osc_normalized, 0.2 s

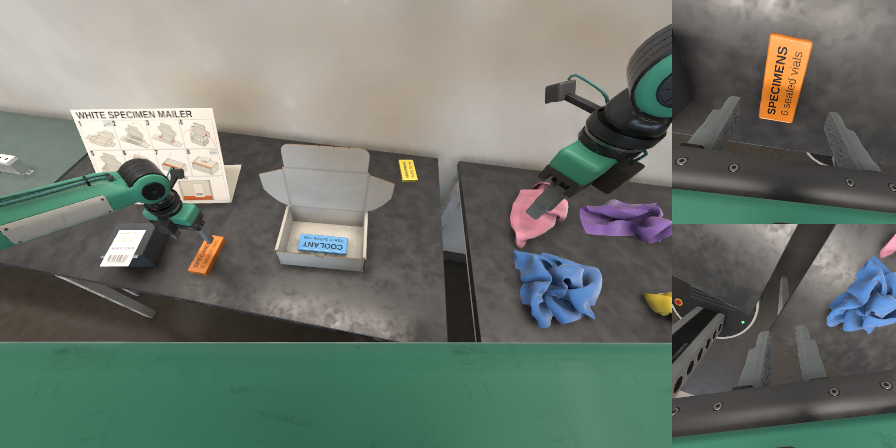R 388 -335 1173, -2 -1 -100, 50 -87 0, 24. L 491 384 915, 0 0 -100, -17 -98 0, 85. Base. Head 0 55. Camera 126 0 1498, 57 0 -82, 0 -100 0

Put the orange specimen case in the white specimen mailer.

[0.000, 0.000, 0.000, 0.000, 0.000, 0.000, 0.56, 0.003, 0.004, -0.065, 0.000, 0.000, -0.007, -0.54, 0.000, 0.000, 0.000, 0.000, 0.000]
